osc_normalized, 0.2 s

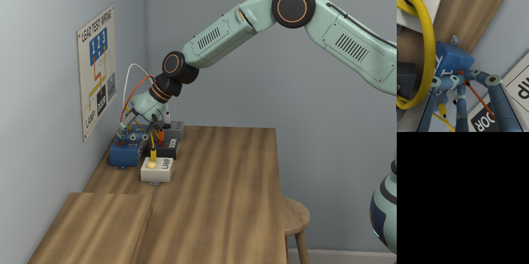R 709 -154 923, 62 0 -78, 78 -2 62, 6, tips 0 -5 141, 12 4 145, -14 4 145. Base. Camera 384 1512 1557, 7 -94 -34, -100 -7 0

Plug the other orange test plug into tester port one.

[-0.001, -0.005, -0.014, 0.000, 0.000, 0.000, 0.93, 0.000, 0.000, 0.000, 0.000, 0.000, 0.000, 0.000, 0.000, 0.000, 0.000, 0.000, 0.000]
